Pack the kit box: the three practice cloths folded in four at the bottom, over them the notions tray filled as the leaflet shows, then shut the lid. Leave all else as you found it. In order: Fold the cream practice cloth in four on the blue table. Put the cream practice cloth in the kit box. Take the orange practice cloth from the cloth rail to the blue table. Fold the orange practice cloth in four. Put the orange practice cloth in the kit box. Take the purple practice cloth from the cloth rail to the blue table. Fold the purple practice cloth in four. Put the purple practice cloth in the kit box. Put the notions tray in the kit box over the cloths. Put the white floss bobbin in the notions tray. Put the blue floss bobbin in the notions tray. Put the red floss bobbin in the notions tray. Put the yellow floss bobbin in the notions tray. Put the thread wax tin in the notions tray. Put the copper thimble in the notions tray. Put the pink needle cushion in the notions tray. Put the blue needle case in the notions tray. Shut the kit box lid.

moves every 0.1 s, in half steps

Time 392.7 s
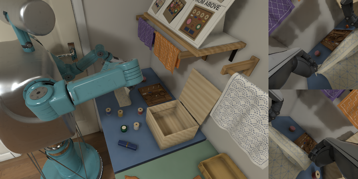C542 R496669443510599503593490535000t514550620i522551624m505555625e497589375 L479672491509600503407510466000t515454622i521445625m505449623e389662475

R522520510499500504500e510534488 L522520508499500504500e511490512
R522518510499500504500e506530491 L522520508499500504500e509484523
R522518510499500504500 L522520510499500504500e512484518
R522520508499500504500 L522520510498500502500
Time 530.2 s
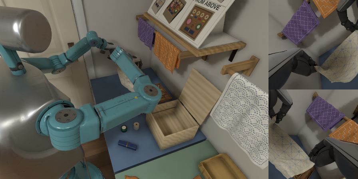C542 R505641451514598515566479572000t513548621i522552624m504556625e515609361 L473642489516598512423521439000t513453623i522449626m504450626e384634455

R485536499 L480542504500492502500
R483536497 L480540500
R482538494500502500500e496516501 L479538496500496500500
R481536488500504502500e498514498 L478536490
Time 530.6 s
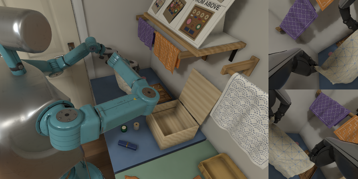C542 R501649451514598515567479571000t513548621i522552624m504556625e514613362 L469650488516598513425520437000t513453623i522449626m504450626e380639453

R480532482 L476532483500498500500
R479532478500502500500 L475530479
R479532476 L475530479
R479532476500502500500 L475532481
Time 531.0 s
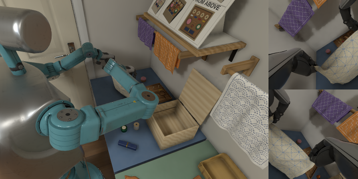C542 R496656446514598515568479570000t513548621i522552624m504556625e513617361 L464657484516598513426521436000t513453623i522449626m504450626e374644451

R477532478500502500500 L475532481
R477532478 L475530481e468514493
R477530478500502500500 L475530481
R477532478 L475532481
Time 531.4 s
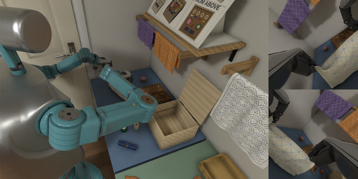C542 R491662442514598515569479569000t513548621i522552624m504556625e513622359 L459663480516598513426521436000t513453623i522449626m504450626e367648449

R477532478500502500500 L475532479
R475532479500502500500 L475532481
R477532478e494514499 L475532481
R477534478498502500500 L475532481
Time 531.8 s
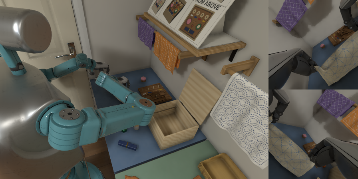C542 R486669438515598515570479568000t513548621i522552624m504556625e511626359 L454670475516598513426521436000t513453623i522449626m504450626e361652446

R477532478 L473530481
R477532478500502500500 L473530479
R477530480 L475530481
R482524483500502500500 L481526486
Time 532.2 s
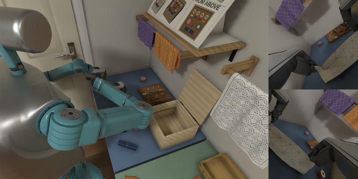C542 R481676434515598515571479568000t513548621i522552624m504556625e509630358 L449676471516598513426521436000t513453623i522449626m504450626e354654443

R487516488 L486518491
R494508493 L493508495
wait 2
R500500500
hold
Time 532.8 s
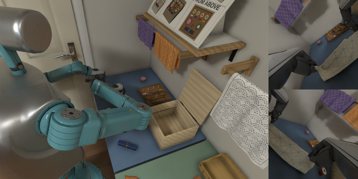C542 R480677432515598515571479567000t513548621i522552624m504556625e508632358 L448678470516598513426521436000t513453623i522449626m504450626e352655441

R503500503500500498500 L500500502502498500500
R510500508502498498500 L503500505503498497500
R515502513505494495500 L508500510505496495500
R522504518507492492500 L513502514507494494500
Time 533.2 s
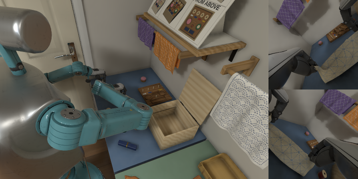C542 R482678434517597517569476569000t513548621i522552624m504556625e509632357 L449678471518597516427524435000t513453623i522449626m504451626e352656441

R525504523507492492500 L515504515507492494500
R526504525509490492500e509488496 L518504517509492492500
R526506525509490492500 L518504519508492490500
R525508523509492492500 L518506519509492492500
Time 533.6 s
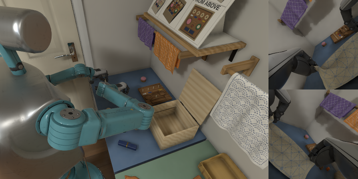C542 R487679440521595524563468571000t513548621i522552624m504556625e510630356 L453679475522595522433532433000t513453623i522449626m504451626e355658438

R523510524509494492500 L519508521509494492500
R523512524507496492500 L519512521507498494500
R521514522507498494500 L519514523507500494500
R521516522505500497500 L519516523505500495500
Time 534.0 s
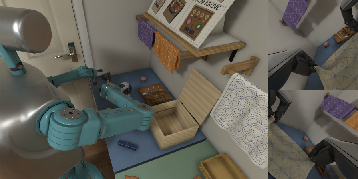C542 R492682445525593528559462571000t513548621i522552624m504556625e510631356 L458681480526593527435538434000t513453623i522449626m504451626e358659437

R521518522505500497500 L519518521505500495500
R519520521507500494500 L517520521507500494500
R515522515 L512522516
R508522509500500500500t507527484e495502505 L506524509498498500500
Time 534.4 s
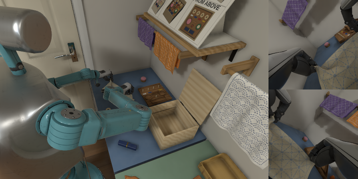C542 R495686448527591531559459570000t513548621i522552624m504556625e508634357 L461686483528591530436541435000t513453623i522449626m504451626e360660436

R502520502495500505500 L503522503493498506500
R500518498490500508500 L498520498490500508500
R499518496486500511500 L495518497488500511500e505488515
R497516495486500511500 L495518495488500513500
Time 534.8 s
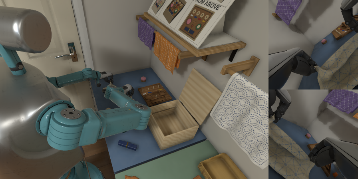C542 R494690448521595524561468573000t513548621i522552624m504556625e508633358 L460690483522595523434532432000t513453623i522449626m504451626e362659437

R497516495486500511500 L495516495488500513500
R497516495486500511500 L495516495486500513500
R497514497488500513500 L495514497486500513500
R497514497488500513500 L496512499488500513500
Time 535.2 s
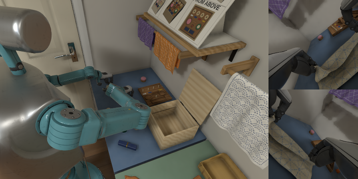C542 R493693446513598515563480575000t513548621i522552624m504556625e507633358 L459693482514598514432520430000t513453623i522449626m504451626e365657439

R499512496488500511500 L497512497488500511500
R497508497489500506500 L497510497491500508500
R498504498495500503500 L498504498495500505500
R500502500498500502500
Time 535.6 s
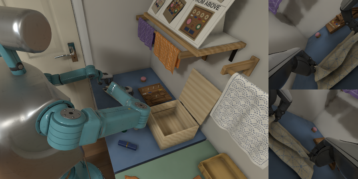C542 R493695446508599509564488576000t513548621i522552624m504556625e507632359 L458695481508599509431512429000t513453623i522449626m504451626e366656440

hold
hold
hold
R500490498 L498492498
R497482497502500498500 L497482497502500500500
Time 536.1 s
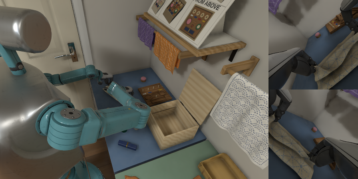C542 R493694446508599509564488576000t513548621i522552624m504556625e507632359 L458694480508599509431512429000t513453623i522449626m504451626e366656441

R495472495503500497500e512486497 L492472493503498497500
R494466491505500495500e514484497 L489466488505498495500
R491462488505500495500 L486466484
R488464484505500497500 L484468483503500497500
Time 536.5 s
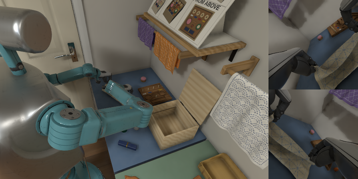C542 R491688444511599512563484576000t513548621i522552624m504556625e509630358 L456688478511599512432516429000t513453623i522449626m504451626e363656441

R486468484503500497500 L481472479503500497500
R484470483 L479474478
R481472479502500498500 L479476476502500500500
R481476477 L478480474
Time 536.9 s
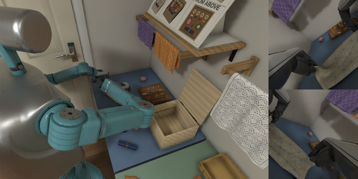C542 R488681440513598515563481575000t513548621i522552624m504556625e511628357 L452682474513598514432519429000t513453623i522449626m504451626e359657440

R481482477 L476486472502500498500
R479486476502500500500 L474488473
R478492474e502498498 L473494471
R478498474 L473500469
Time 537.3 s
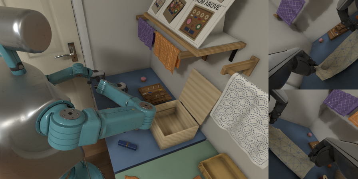C542 R483678435513598516563479575000t513548621i522552624m504556625e512628356 L447679468514598515432521429000t513453623i522449626m504451626e353658438

R479502476 L473506471e470500492
R479506476 L473510471
R479510476 L476514472
R479512476 L476520472500500500500
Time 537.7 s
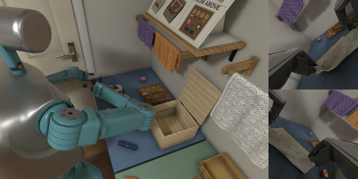C542 R479679430513598516563479575000t513548621i522552624m504556625e512630355 L442681462514598515432520429000t513453623i522449626m504451626e347658436

R481514477 L477522476
R481516479 L479524478
R486514484 L484520483
R492512490 L489514488
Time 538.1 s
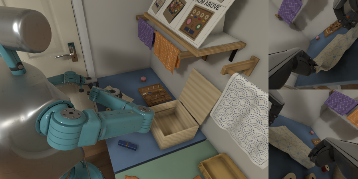C542 R475682426513598516563479575000t513548621i522552624m504556625e510633354 L437686457514598515432521429000t513453623i522449626m504451626e342659432

R497506495 L494508493
R500502498
hold
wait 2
R507496505502500498500 L503494505502498500500
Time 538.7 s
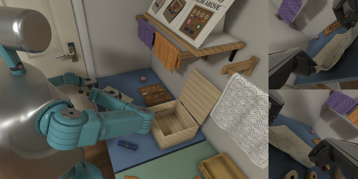C542 R475683426513598516563480575000t513548621i522552624m504556625e510634354 L437687456514598515432521429000t513453623i522449626m504451626e341659431

R512492510502498498500 L508488509502496500500
R519490514503494497500e514482499 L513484514503494497500
R524488517503492497500 L518482517503494497500
R525488521503492497500 L518484519503492497500
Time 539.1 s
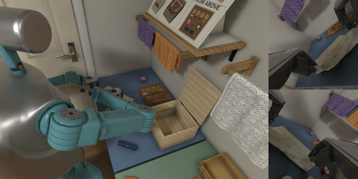C542 R478681428515597518560477577000t513548621i522552624m504556625e512631354 L439684458515597517435523428000t513453623i522449626m504451626e344661432

R525490523505494497500 L519486521505492497500
R526496525507496496500 L520492524507494494500
R526500525507496494500 L522500526507498494500
R524504526507498494500 L520504528507500494500
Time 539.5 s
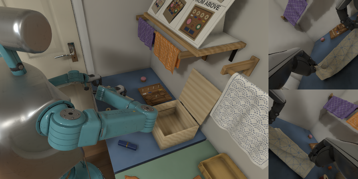C542 R483680434517596523556472578000t513548621i522552624m504556625e514629353 L444682463518596522439528426000t513453623i522449626m504451626e349661432

R522504526509500494500 L520504526507500494500
R520506526509500494500e497498505 L518506529509498494500e507496505
R520508524509500494500 L518508529509500494500
R520508524509500494500 L518510529509500494500
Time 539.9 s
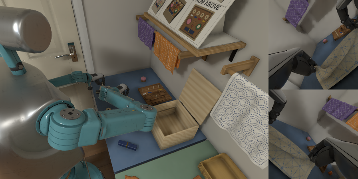C542 R487681439521594528555465576000t513548621i522552624m504556625e513629354 L448683469522594527440535428000t513453623i522449626m504451626e351661433

R520512524507500494500 L520510526507500492500
R520514524507500494500 L520514526507500494500
R519516523507500496500 L518518525507500494500
R519518521507500496500 L515522523507500494500
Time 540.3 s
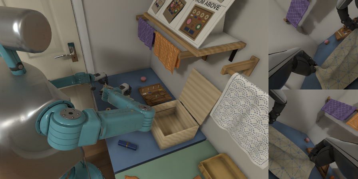C542 R491684445524591533554460574000t513548621i522552624m504556625e511631354 L453686475525591531442540430000t513453623i522449626m504451626e354661433

R516520519505500497500 L515522521
R511522514 L510524516
R508524509498500500500e495502507 L506522509498500500500
R502522502493500506500e497496507 L501518504493500506500
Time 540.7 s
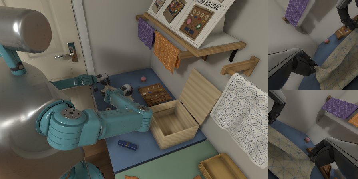C542 R494688448525591534553458574000t513548621i522552624m504556625e509633356 L455690478527591532442542430000t513453623i522449626m504451626e356662432

R500518498488500509500 L500514502490500510500
R499516494486500509500 L500512502488500511500
R499516494486500509500 L500512500486500511500
R499514496484500512500 L498508500484500512500
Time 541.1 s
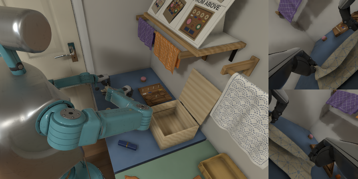C542 R493692447519595525555468577000t513548621i522552624m504556625e509632357 L455693478520595525440532427000t513453623i522449626m504451626e359661434

R499512496484500512500 L498508500484500514500
R499510496486500511500 L498508502486500513500
R499510496486500511500 L500508500486500511500
R500508498488500509500 L498506500488500509500
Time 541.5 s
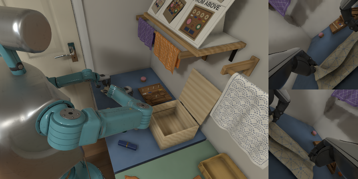C542 R493694446511598515557481580000t513549621i522552624m504556625e509631358 L455694478512598515437519424000t513453623i522449626m504451626e362659437

R498506498491500506500 L498504500491500508500
hold
hold
hold
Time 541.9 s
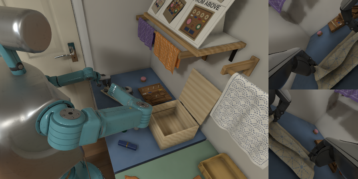C542 R492695446509599512558485580000t513549621i522552624m504556625e509630358 L455695478509599511437514424000t513453623i522449626m504451626e364658438

R502486502500502500500 L498488502
R505472503500504500500 L500474502502500498500
R507456505502506498500e510476508 L501458504e499488516
R508448507502508498500e508472510 L504448507502500498500
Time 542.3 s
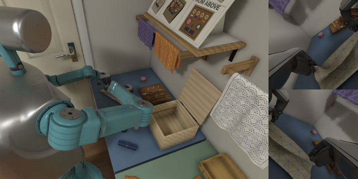C542 R493690446509599512560485579000t513549621i522552624m504556625e510628359 L455690478510599512437515424000t513453623i522449626m504451626e363657440

R510444510502508498500e508472509 L506442511503502497500
R511444512503506497500e508474507 L511442512
R511444512 L514444516504504499500
R513446514503500497500 L516446519503508497500
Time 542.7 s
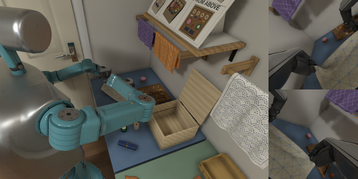C542 R495678449512598514563482576000t513549621i522552624m504556625e511622361 L457678480512598514436518425000t513453623i522449626m504451626e366654444

R514448516503500497500 L518448525503508497500
R514450516 L520450526503508497500
R514454516502500498500 L524454528502508498500
R514456516503500497500 L525454531502508498500
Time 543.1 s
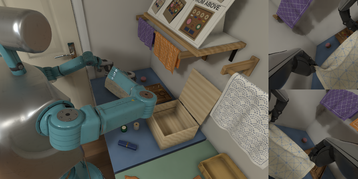C542 R498667452513598516562480575000t513549621i522552624m504556625e512618362 L462668485515598515432521430000t513453623i522449626m504451626e370649448

R514456517503500497500e504472507 L526456533503508497500
R516458519503500497500 L526458533503508497500
R517460521503500497500 L528458535503510497500
R517460523505498497500 L528458535505510495500
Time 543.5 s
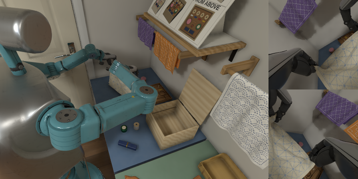C542 R501658456515597518562476575000t513549621i522552624m504556625e513613363 L468659492517597516429524434000t513453623i522449626m504451626e375643452

R520462524505498497500 L528462537505508495500
R520464526505498495500 L529464539505508495500
R520468528505498495500 L531466540505508495500
R523470530507498494500 L531468540505510493500
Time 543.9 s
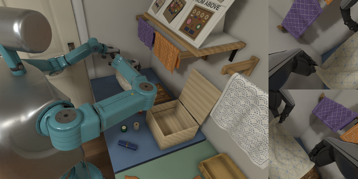C542 R505651462518596522560472575000t513548621i522552624m504556625e512609365 L474651500522596518426528439000t513453623i522449626m504451626e381637455

R523470532507498496500 L531470540505510493500
R523472530505498497500e492482512 L529472541505508495500
R518480525505498497500 L524480534505506495500
R514488517 L518486525
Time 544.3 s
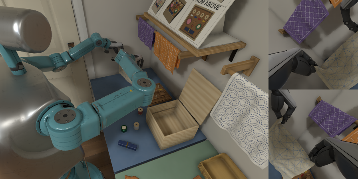C542 R510645468520595526558467575000t513548621i522552624m504556625e511606367 L480645508527594519424533444000t513453623i522449626m504451626e387631456

R508496509502500498500 L509494514503502497500
R503498503
hold
hold
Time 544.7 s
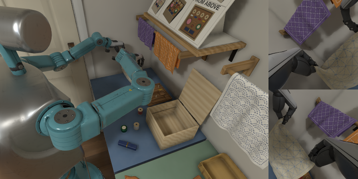C542 R510644469521594526558467574000t513548621i522552624m504556625e510606368 L482644509528594520424534445000t513453623i522449626m504451626e388630456

hold
hold
hold
hold
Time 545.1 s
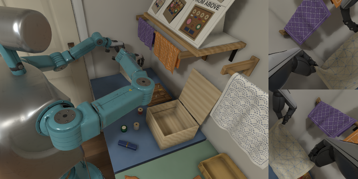C542 R510644469521594526558466574000t513548621i522552624m504556625e510606368 L482644509528594520424534445000t513453623i522449626m504451626e388630456

hold
hold
hold
hold
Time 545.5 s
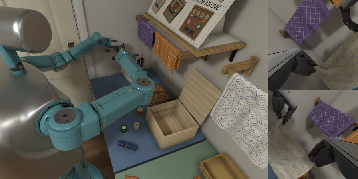C542 R510644469521594526558466574000t513548621i522552624m504556625e510606368 L482644509528594520424534445000t513453623i522449626m504451626e388630456

hold
R497510497 L496508499
R492520493500502500500 L491518496
R488532490502506500500 L486530491
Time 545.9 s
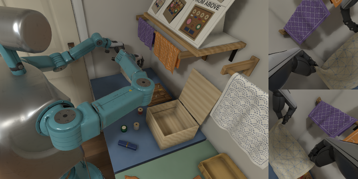C542 R510646469521594526558466574000t513548621i522552624m504556625e510607368 L481646509528594520424535445000t513453623i522449626m504451626e387631456

R483538487502508500500 L483538489500502502500
R480540484500508500500 L481538488
R480538484500506500500 L479538486
R478536482500506500500 L476538483500500500500
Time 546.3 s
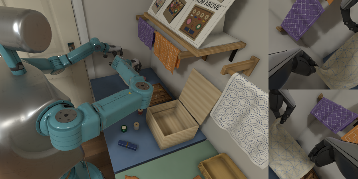C542 R506654466522594526562466571000t513548621i522552624m504556625e509612368 L477653506528594520423534446000t513453623i522449626m504451626e382636455

R475534481e496514501 L474536483
R472532482500502498500 L472532482e462520496
R473530481500504498500 L470530482
R471530480500504500500 L469530480
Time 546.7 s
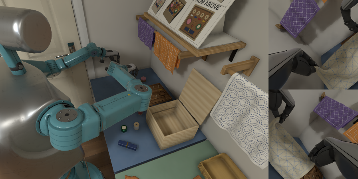C542 R500660462524594525564465569000t513549621i522552624m504556625e508615368 L472660502528594520423534446000t513453623i522449626m504451626e374641453

R471530480 L469532480
R473528479500502500500 L471532480
R473528477500504500500 L469530480
R473530477 L469530480
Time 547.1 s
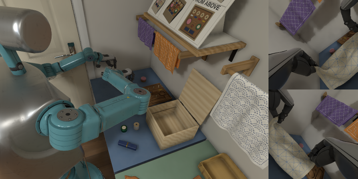C542 R494667458524594525565465567000t513549621i522552624m504556625e507620367 L465666498528594520423534446000t513453623i522449626m504451626e367646451

R471530480500504500500 L469530480
R473530479 L471532480
R473530479500502498500e490514502 L470532482502500498500
R473530479502502498500 L469530480
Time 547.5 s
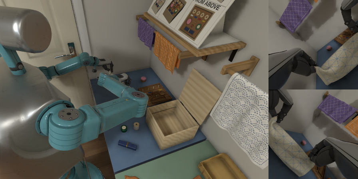C542 R488673453525594525566465566000t513549621i522552624m504556625e504624367 L459672494528594520424535446000t513453623i522449626m504451626e360650448

R471528480 L469530480
R471530478500504500500 L471530480
R473530479 L471530480502500500500
R473530479502504498500 L469532480
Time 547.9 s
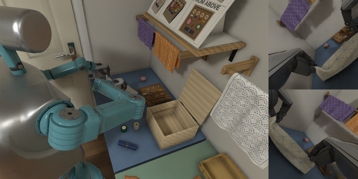C542 R482679449526593525567464565000t513549621i522552624m504556625e502629367 L453678489529593521424536446000t513453623i522449626m504451626e353653444

R471528480 L469530480502502498500
R471528480502502498500e484518503 L469530480
R471528480e484516503 L469530480502500498500
R471528478502504500500e482520502 L469528480
